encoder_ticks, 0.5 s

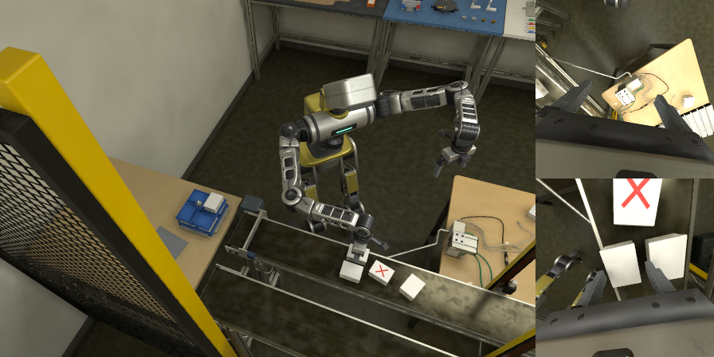R joints 81 23 -74 68 -102 98 -4, 549 -139 61, 0 0 -100, 74 -67 0, 69. L joints 126 50 -105 89 -67 103 -142, 449 280 257, 0 0 -100, 0 100 0, 110. Torso joints 405. Base. Camera 1084 -603 1456, -58 15 -80, 34 94 -8
2967,2311,1202,2825,886,3163,1999,69,3485,2618,848,3060,1281,3222,436,110,405,0,0,2048

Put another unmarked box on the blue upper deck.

2938,2315,1191,2837,872,3133,2005,69,3485,2618,848,3060,1281,3222,436,110,405,0,0,2048
